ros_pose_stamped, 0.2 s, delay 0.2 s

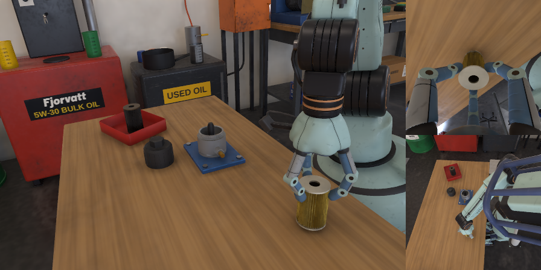R 231 158 81, 0 0 -100, -99 -11 0, 46, tips 0 -30 145, 27 16 145, -27 16 145. Base. Camera 575 506 427, -33 -83 -44, -91 41 -8
pose: {position: {x: 0.2308, y: 0.1580, z: 0.0811}, orientation: {x: -0.745, y: 0.667, z: 0.000, w: 0.002}}
gripper: {position: 0.0457}
thumb: {thumb_x: 0.0000, thumb_y: -0.0302, thumb_z: 0.1454}
index: {index_x: 0.0266, index_y: 0.0160, index_z: 0.1453}
middle: {middle_x: -0.0273, middle_y: 0.0155, middle_z: 0.1454}
base: {forward: 0.0000, left: 0.0000, turn_left: 0.000}

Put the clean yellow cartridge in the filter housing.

pose: {position: {x: 0.2368, y: 0.1136, z: 0.1296}, orientation: {x: -0.657, y: 0.754, z: 0.000, w: 0.003}}
gripper: {position: 0.0310}
thumb: {thumb_x: 0.0000, thumb_y: -0.0030, thumb_z: 0.1327}
index: {index_x: -0.0062, index_y: -0.0035, index_z: 0.1259}
middle: {middle_x: 0.0061, middle_y: -0.0036, middle_z: 0.1259}
